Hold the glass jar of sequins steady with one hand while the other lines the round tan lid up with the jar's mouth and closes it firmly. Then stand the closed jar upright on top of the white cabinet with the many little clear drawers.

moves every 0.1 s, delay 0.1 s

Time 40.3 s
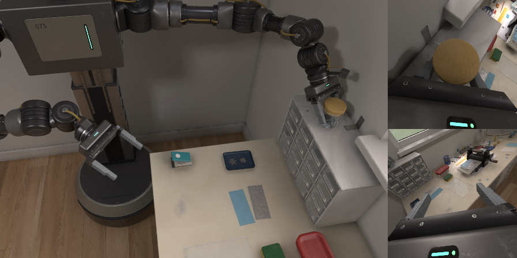C550 R456688378581537455452500412110e338684403 L617697430537574444417500445069e547650511

hold
hold
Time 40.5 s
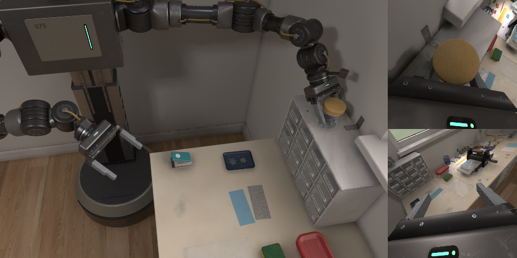C550 R456687378581537455452500412110e338684403 L617697430537574444417500445069e547650511

hold
L500502500500499500526
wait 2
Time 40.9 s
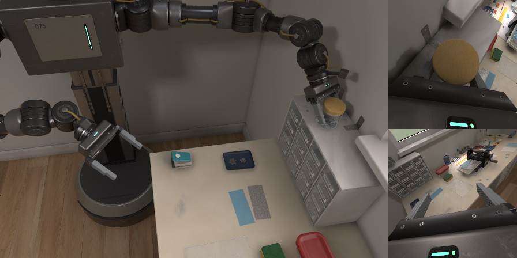C550 R456687378581537455452500412110e338684403 L617697430537574444417500445069e547651511

hold
hold
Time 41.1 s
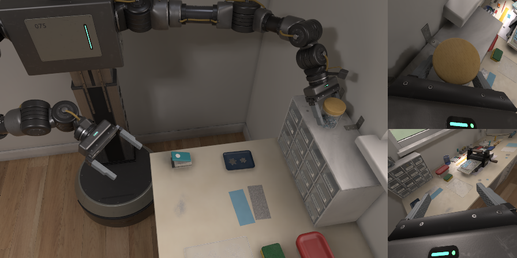C550 R456688378581537455452500412110e338684403 L617697430538574444417500444090e547651511

hold
hold
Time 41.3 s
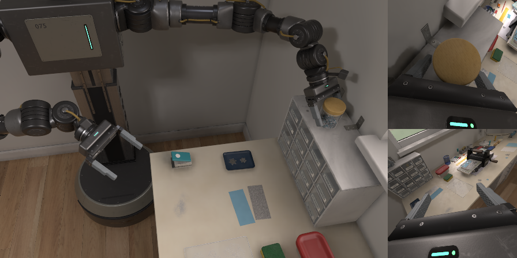C550 R456688378581537455452500412110e338684403 L617697430538574444417500444095e547651511

L498497502
L497494504
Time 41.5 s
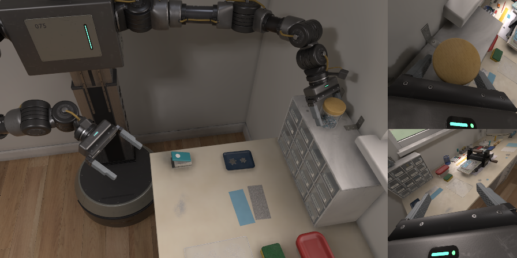C550 R456687378581537455452500412110e338684403 L617697430538574444417500444095e547651511

L495488508
L492483511
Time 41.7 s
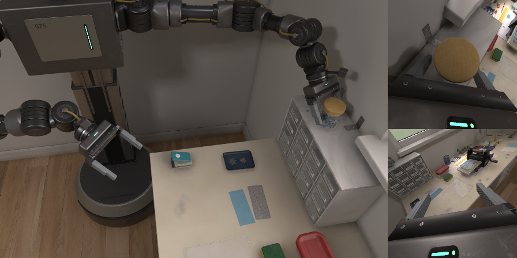C550 R456688378581537455452500412110e338684403 L616696431538574444417500444095e547650513

L488479515
L485477516500501500503
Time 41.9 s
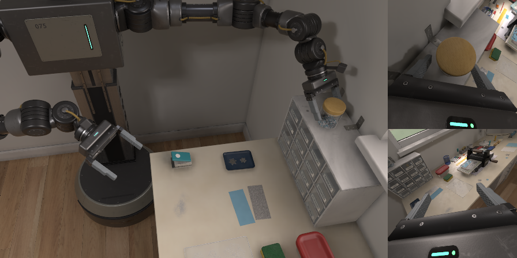C550 R456688378581537455452500412110e338684403 L614692433538574444417500444095e547649515

L480479515
L475482512500500501506
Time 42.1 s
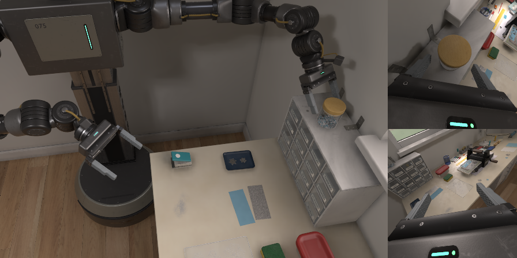C550 R456687378581537455452500412110e338684403 L611688436537574444417500445098e547648520

L467487508
Re500500500 L462490505500500500505e497500521
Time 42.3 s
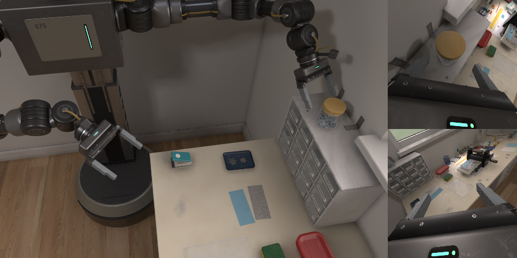C550 R456687378581537455452500412110e338684403 L606684439537574444417500444103e546647525

L461492503
L466494502
